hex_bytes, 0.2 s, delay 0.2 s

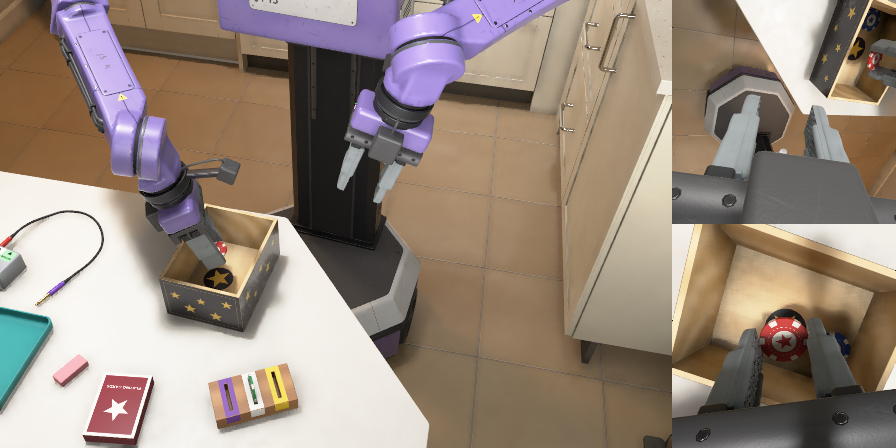R -171 753 696, 32 95 4, 22 -3 -97, 38. L 44 606 678, -30 95 2, -94 -30 17, 40. Camera 828, 1 71 70, 100 -2 0

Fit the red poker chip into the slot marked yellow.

8738567577BF9B78A3B3C81F99298B673840768C82
